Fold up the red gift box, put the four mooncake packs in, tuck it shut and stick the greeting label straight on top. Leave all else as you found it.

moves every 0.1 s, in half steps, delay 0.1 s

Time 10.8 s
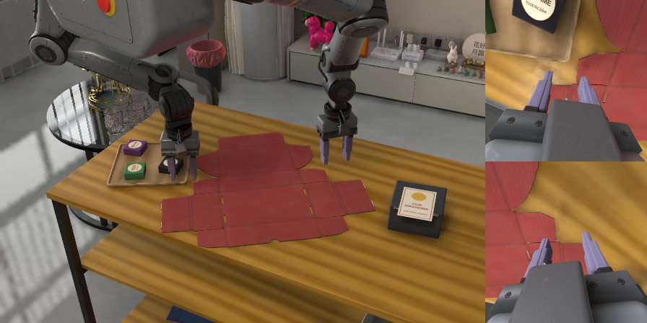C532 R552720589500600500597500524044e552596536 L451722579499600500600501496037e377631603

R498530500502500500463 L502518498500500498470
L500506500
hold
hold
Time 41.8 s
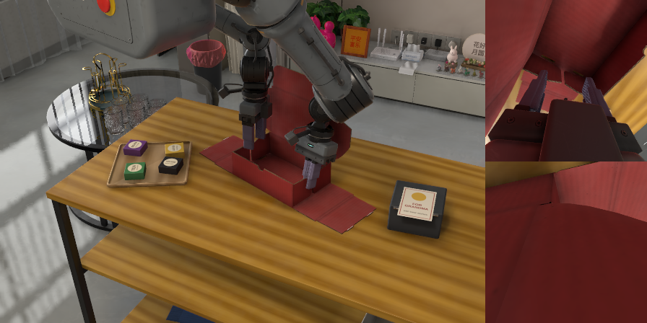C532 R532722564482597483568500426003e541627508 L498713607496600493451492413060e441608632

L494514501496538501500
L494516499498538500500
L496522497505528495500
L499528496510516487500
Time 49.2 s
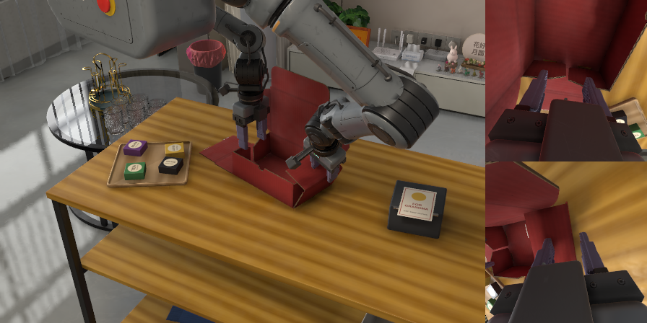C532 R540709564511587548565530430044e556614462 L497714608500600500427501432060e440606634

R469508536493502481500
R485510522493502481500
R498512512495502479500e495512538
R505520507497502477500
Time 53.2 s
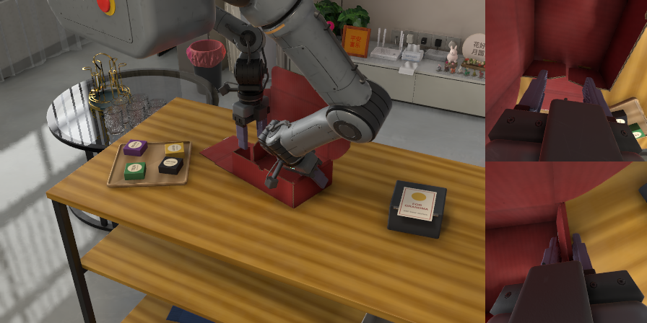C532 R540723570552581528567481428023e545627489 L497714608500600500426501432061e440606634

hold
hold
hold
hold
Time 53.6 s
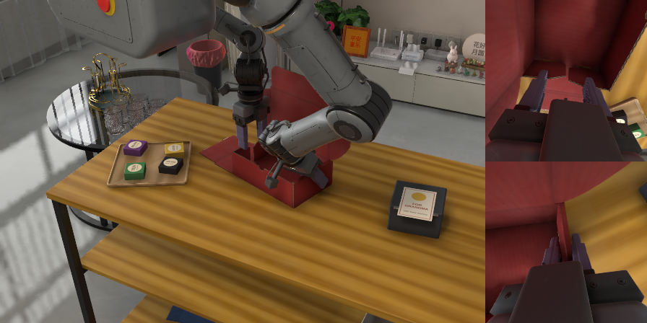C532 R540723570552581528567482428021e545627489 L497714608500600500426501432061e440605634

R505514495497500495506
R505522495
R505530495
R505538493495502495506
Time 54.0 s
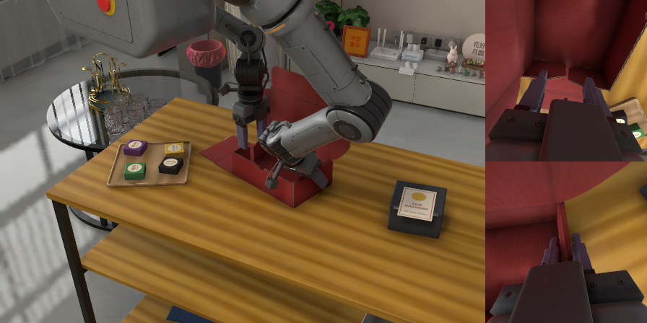C532 R540724570552580528567482428023e545627489 L497714608500600500426501432061e440605634

R503532492494500497506
hold
R503526494
hold
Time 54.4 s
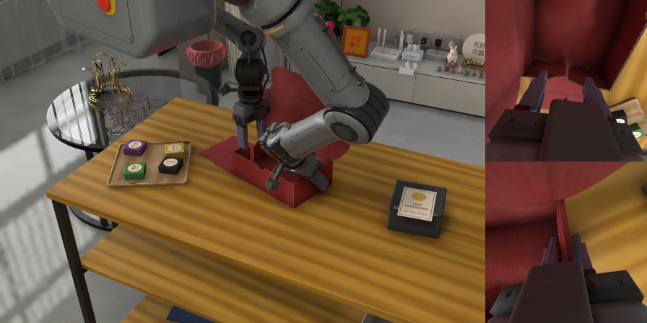C532 R540726570552581527567481428023e544628490 L497714608500600501426501432061e440605634

hold
hold
R503528494499500494510
R503530494499500494504
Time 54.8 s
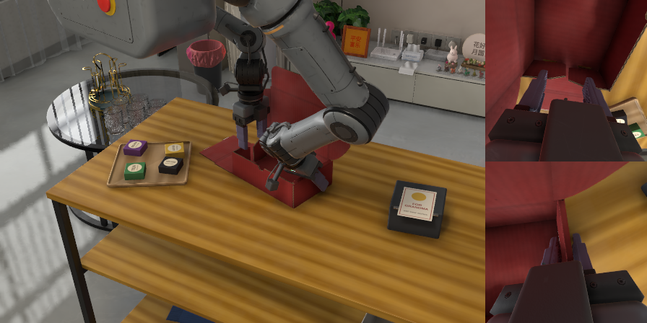C532 R540726570552581526567481428023e544628490 L497714608500600501426501432061e440605634

hold
hold
hold
R505524497501502492496
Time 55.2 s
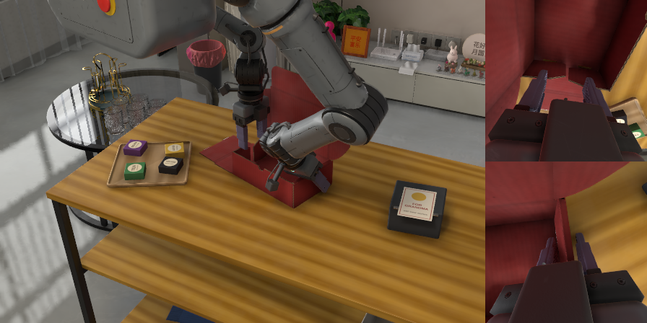C532 R540726570551582525567480429027e543629490 L497714608500600501426501432061e440605634

R505524497503502492500
hold
hold
hold
R505514497
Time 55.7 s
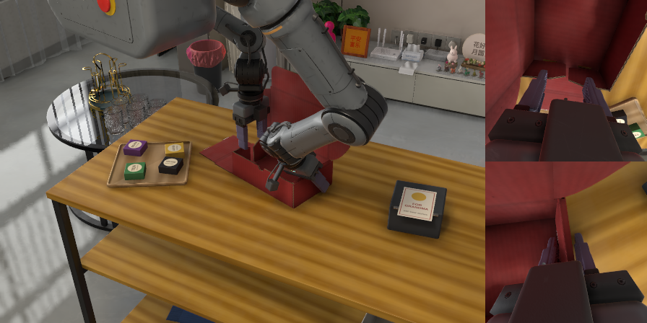C532 R540726570551582525567480429029e543629490 L497714608500600501426501432061e440605634

R503502496e508494517
R503494496
R503488496505500495487
R503488496
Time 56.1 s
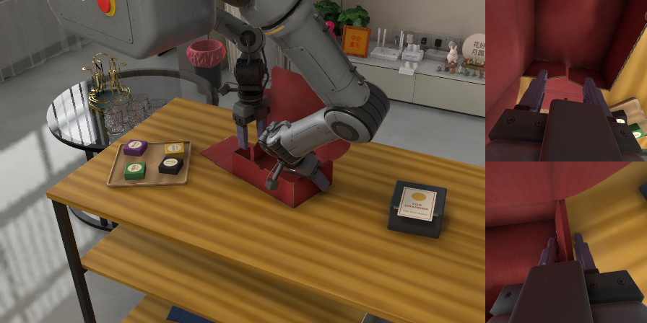C532 R540725570553581525566479428029e545628490 L497714608500600500426501432061e440606634

hold
hold
hold
hold
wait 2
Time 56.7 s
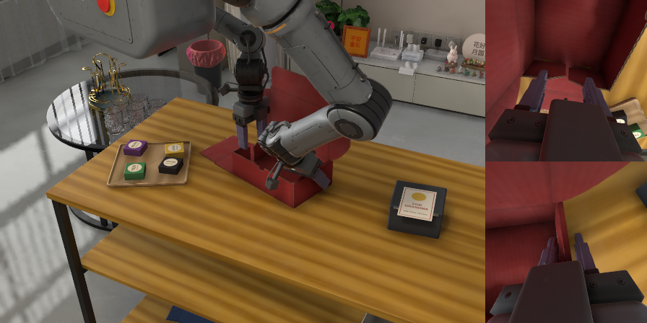C532 R541724569554580527566479428029e546627491 L497714608500600500426501432061e440606634

hold
hold
hold
R503502494496502497494
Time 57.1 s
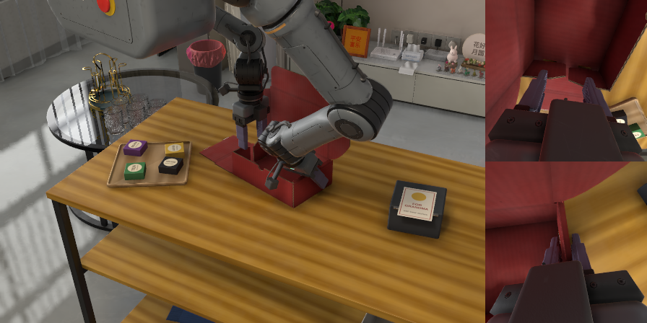C532 R540724570553580528567481428020e546627490 L497714608500600500426501432061e440606634

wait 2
R503512494
R503520494
R503528494
R503536494
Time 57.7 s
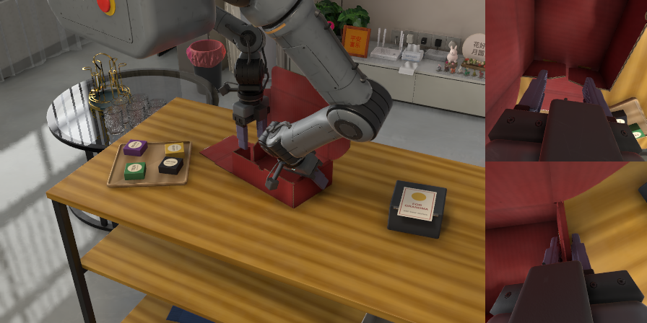C532 R540724570553580528567481428020e546627490 L497714608500600500426501432061e440605634

R501534494494500497495
hold
R498500498500500500495 L498500498500500500500
R498498500500500498504
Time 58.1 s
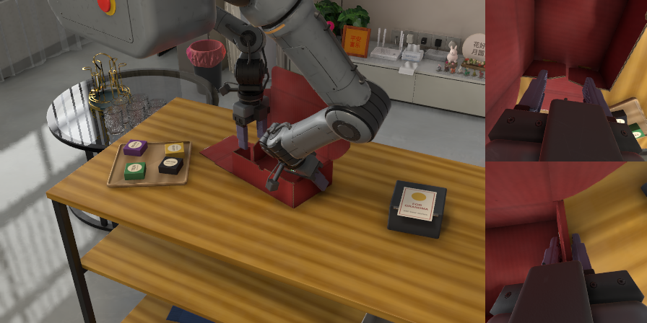C532 R540725570552581528567482428021e545628490 L497714608500600501426501432061e440605634

R500500500
hold
hold
R500506500 L496514497
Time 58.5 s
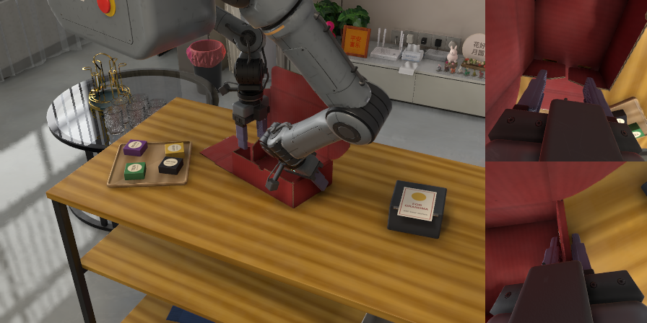C532 R540725570551581528567482428021e545628489 L497713608500600501427501432062e440606635

R500512500499500494500 L494524497498502502500
R500514498497502492500 L494526497
R502518498495502491500
R500520498
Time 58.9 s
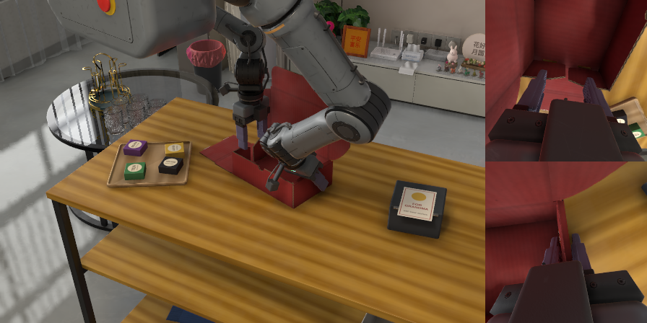C532 R540725570551581528567482428021e545628489 L497714608500600500426500433063e440605634

R500520498497502492500
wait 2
R500524498497502492510
R502528498497502492504
R500530498
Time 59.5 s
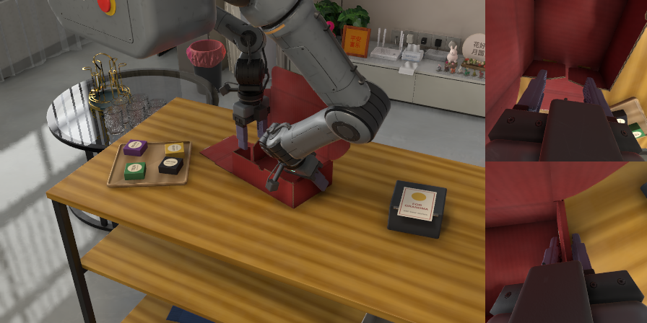C532 R540725570552581527567481428022e545628490 L497714607500600501426500433063e440606634

R496500499500500500500 L496500499500500500500
hold
R500502500503502496496
hold
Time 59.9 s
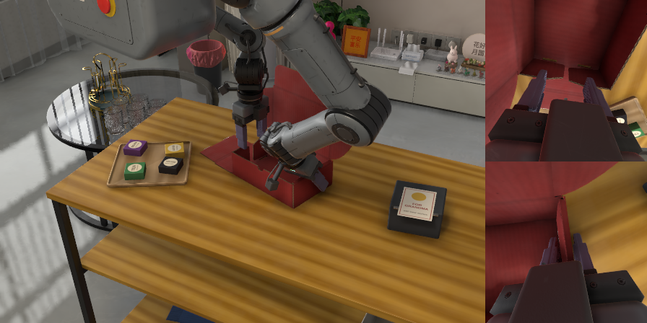C532 R540725569551582527567482428024e545629488 L497713608500600501426501432062e439606635

R500502502501500496500
L500506498
R502510502499500494500 L498516498
R504518501499502492504 L498528498498500500500
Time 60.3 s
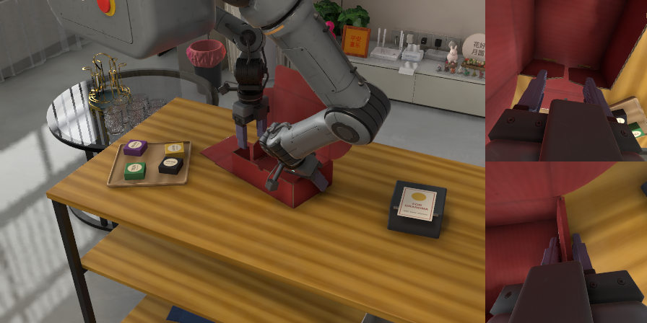C532 R540725569552581527567481428023e545628489 L497713607500600501426501433062e439606635

R504520503 L496530497
R502520502 L496528497498500502500
R502520502501500496500
hold
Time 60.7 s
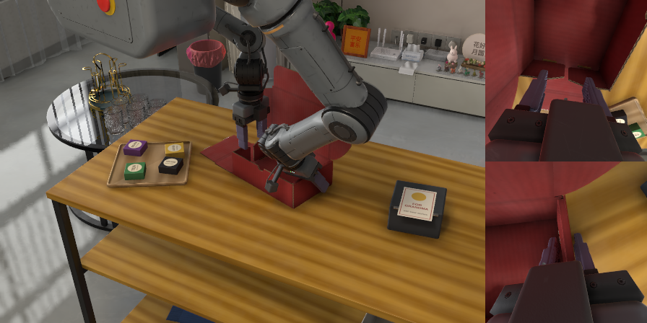C532 R540726569553581526566479428027e543629491 L497713607500600501426501433060e439606634

hold
R502518500 L487502504498492502460
R504520499503502494500 L478480511498484502460
R504522499 L469476522498474502460
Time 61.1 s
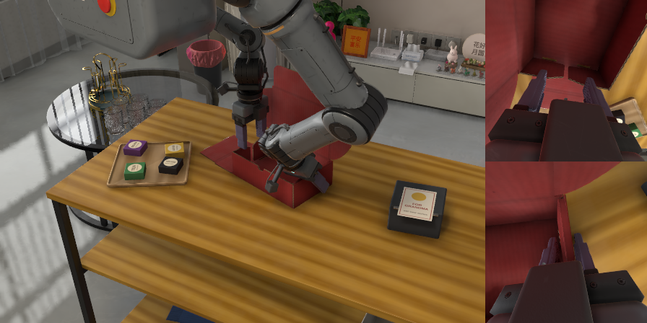C532 R540727569553581526567479428028e543629491 L496713608500600500429500430062e439606635

L466484530498464500460
L459494531500462500460
L459496531500462500460
L463498531500462500500
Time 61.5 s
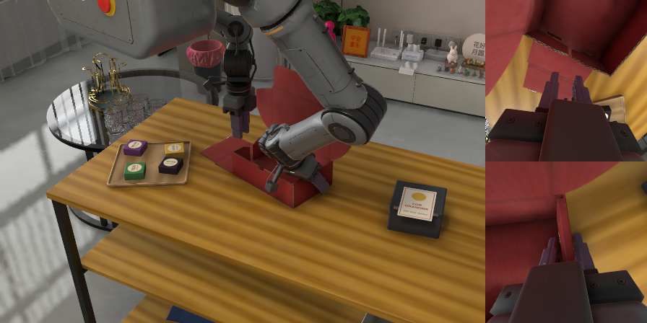C532 R540727569553581525566479428027e543629490 L488709614500600500450500413019e429605639

L465502532500462500500e464494511
L469506532500464500500
L471510534500464500500
L475516533500462500500
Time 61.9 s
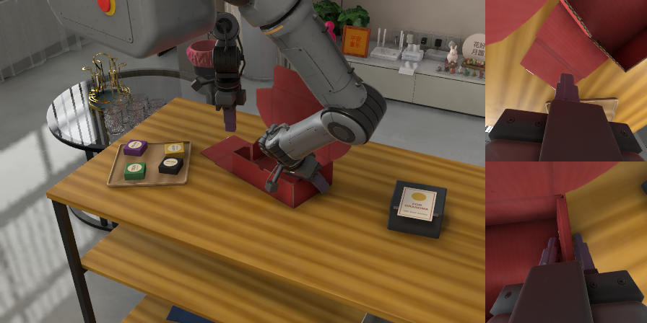C532 R540727569553581525566479428027e543629490 L481710621500600500477500403000e421604642

L477520533500462500500
L479522533500462502500
L477522533500462502500
L479520533500462500500
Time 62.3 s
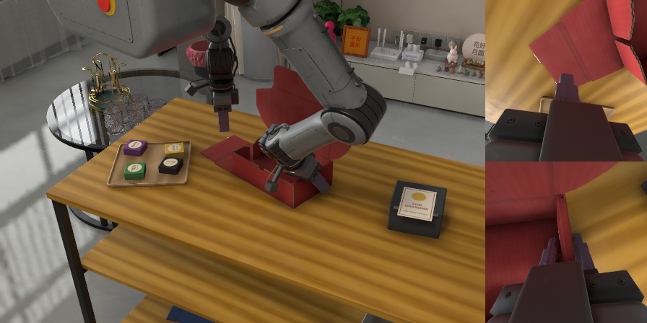C532 R540727569553581525566479428027e543629490 L477715628499600499507499400000e415606641

L477520533500462500500
L479520533502464500500
L479520533502464500500
L479520533500462500500
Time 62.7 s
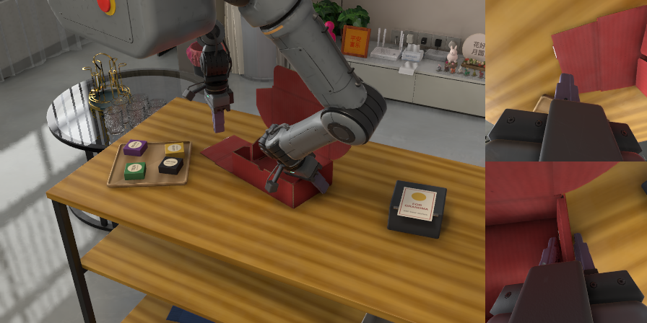C532 R540727569553581525566479428027e543629490 L473719635500600500535500406000e411608640

L479524531500464500500
L487532520500476500500e503508494
L493538509500488500500
L497526504
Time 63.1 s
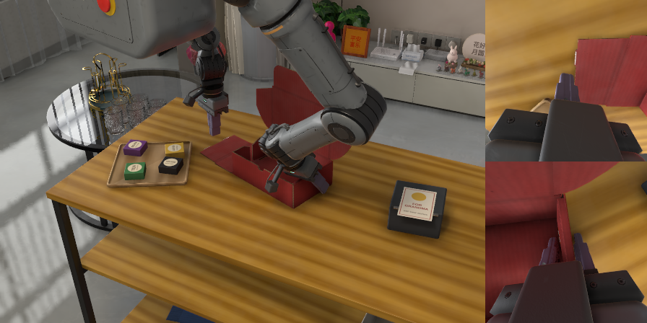C532 R540727569553581525566479428027e543629490 L469725641500600499555500417000e410610639

hold
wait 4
L496500501
hold
hold
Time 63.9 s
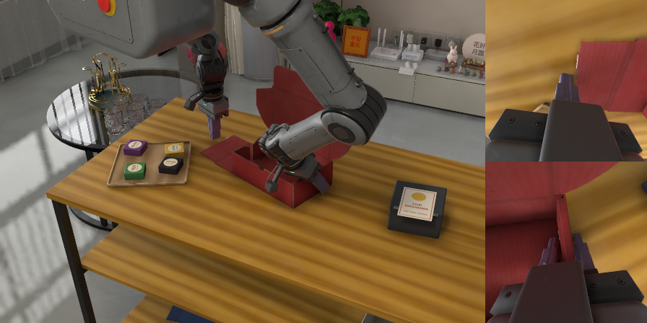C532 R540727569553581525566479428027e543629490 L469727641500600499556500417000e411611638

hold
L498512502500498500500
L498524500502498500500
L505518491
L512504486503500496500
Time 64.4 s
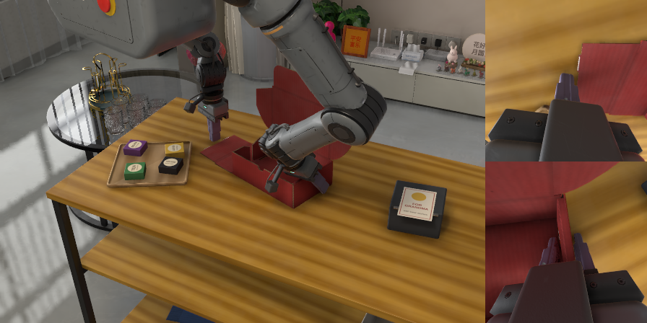C532 R540727569553581525566479428027e543629490 L469730641500600500556500417000e412613637

L514494486510500487500
L505486493519500478500
L507482491524500471500
L508480487522498471500
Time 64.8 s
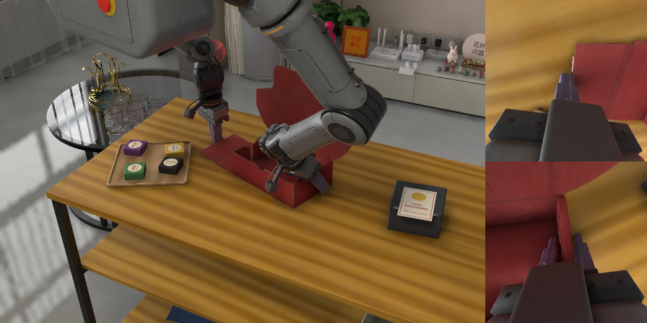C532 R540727569553581525566479428027e543629490 L471729640508599509557503418000e406613637

L508480483509488479500
L509480481496476487500
L511478479484476486500e482492501
L513478480474482480500
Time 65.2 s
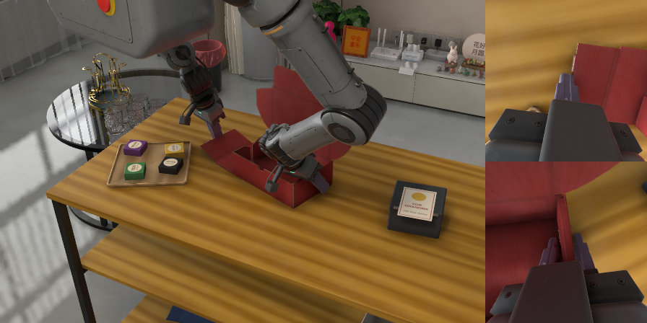C532 R540727569552581525566479428027e543629490 L472725638521595521566502425000e396612637

L515474478473492478500
L520472473475498478540
L518484474478504483540
L513500480484508488540
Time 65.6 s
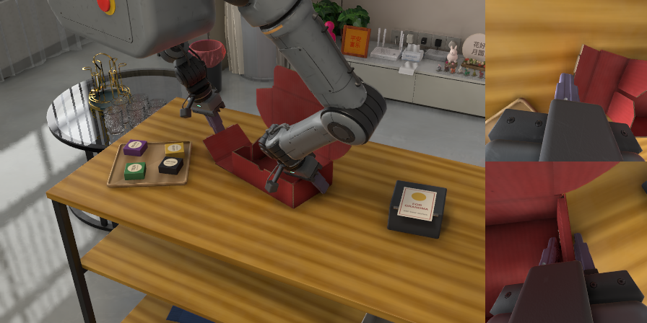C532 R540727569552581525567479428027e543629490 L474719635534594507571479433000e390608638

L508506485486510488540
L508508487488510488527
L510520487491506493500
L517526478495502495500
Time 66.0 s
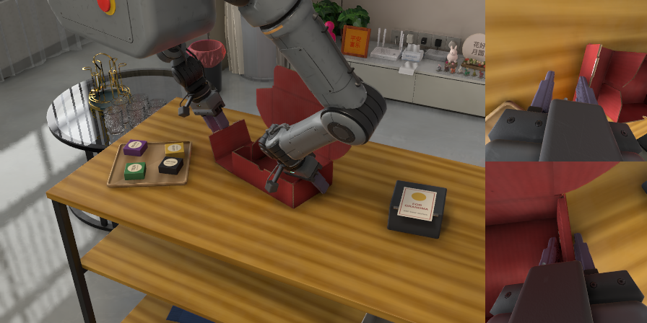C532 R540727569552581525566479428027e543629490 L476720632542591494564466431043e389608637

L524498475499500496500
L524462475503498494500
L530450470507496495500e493490507
L539452463507496495500e503496505
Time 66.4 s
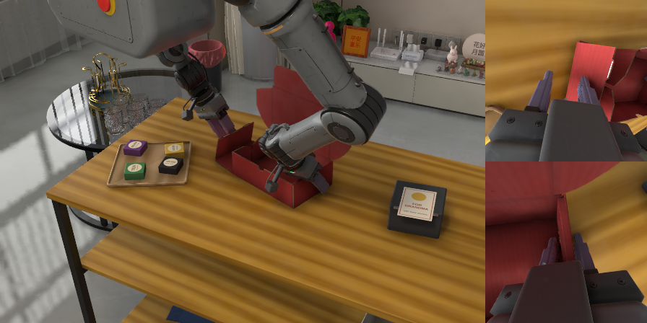C532 R540727569552581525566479428027e543629490 L481719627546589492562462431044e390610636

L549460454509496493500e512508498
L551470453515494496500
L549482450518494499500
L545494456520496501500
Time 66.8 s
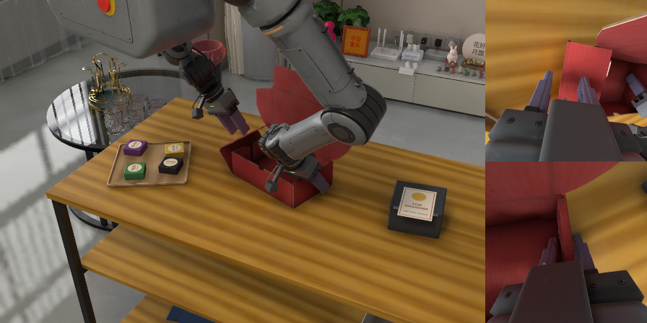C532 R540727569552581525566479428027e543629490 L490710618549587501563465431044e392611636

L538504461522496505500
L533508468522496505500
L521510483522498505500
L510512499522498505500e535510493
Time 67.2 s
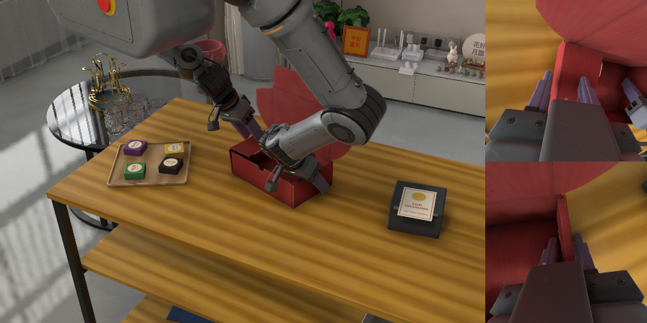C532 R540727569553581525566479428027e543629490 L500710608547587516566478428044e401619631

L507518507520498501500
L509526507520498499500
L507532509518498501500
L507534509516498502500
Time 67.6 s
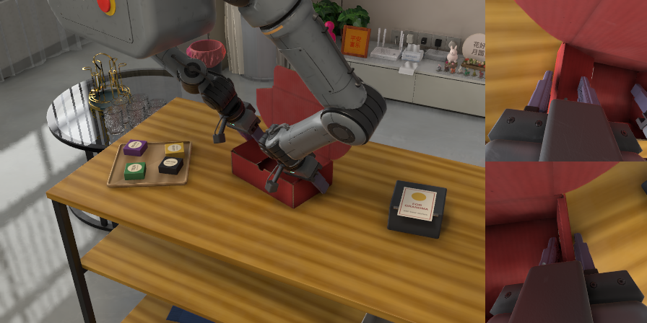C532 R540727569553581525566479428027e543629490 L502714608545584530567490427044e408621629

L503534508513500506500
L501530506509500507500
L492522511511500510500
L486518516514500512490
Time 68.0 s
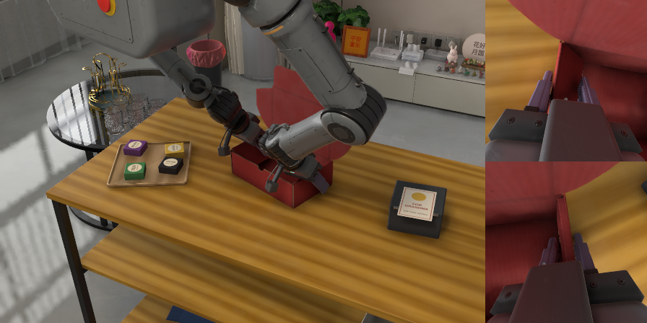C532 R540727569553581525566479428027e543629490 L504721610543582539568499426044e415624625

L481512518518500517470
L481506520521500521500
L481506518516500516500
L484508516
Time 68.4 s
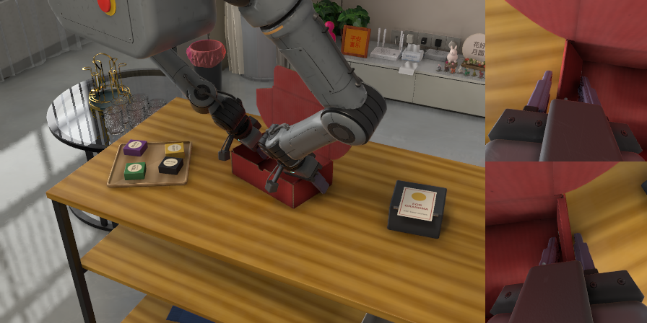C532 R540727569553581525566479428027e543629491 L502723612534581548566516427046e420625622

hold
L483506520
hold
hold
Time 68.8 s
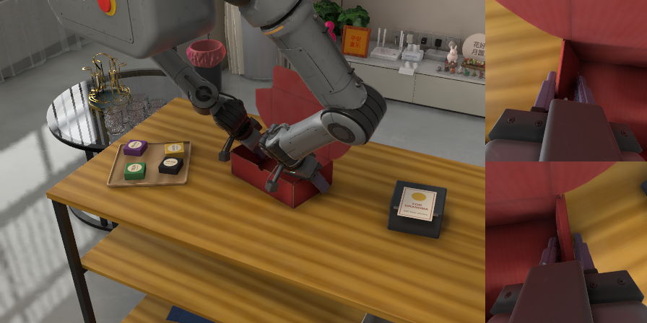C532 R540727569553581525566479428027e543629491 L502723611534581549566517427033e420625622

hold
hold
hold
hold
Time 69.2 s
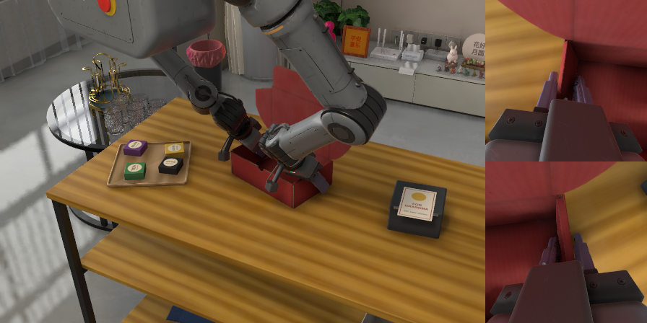C532 R540727569553581525566479428027e543629491 L502723612534581549566517427029e420625622

hold
hold
hold
hold
